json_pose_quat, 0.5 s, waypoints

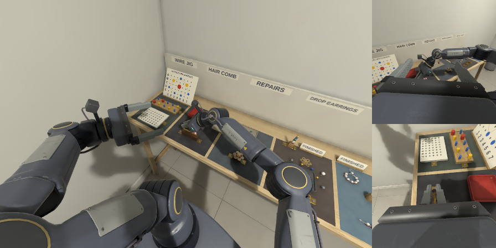R 388 435 79, -17 72 -67, 97 22 0, 11. L 183 367 320, 95 -30 -11, -31 -94 -12, 110. Base. Camera 27 59 645, 48 48 -73, 71 -70 0
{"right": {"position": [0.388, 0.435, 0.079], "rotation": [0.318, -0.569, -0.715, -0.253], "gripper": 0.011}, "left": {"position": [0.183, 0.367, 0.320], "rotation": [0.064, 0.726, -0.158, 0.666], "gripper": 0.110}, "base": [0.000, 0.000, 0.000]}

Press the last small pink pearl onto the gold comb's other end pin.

{"right": {"position": [0.388, 0.436, 0.073], "rotation": [0.318, -0.568, -0.715, -0.254], "gripper": 0.000}}
